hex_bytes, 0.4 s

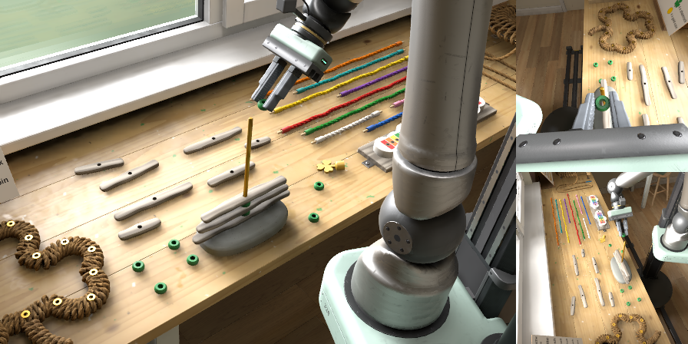R 49 554 841, -52 73 -44, -64 0 77, 21. Base. Camera 1617, 4 65 76, 100 -7 0

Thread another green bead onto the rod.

8CA8048F3800800800FFF800800800
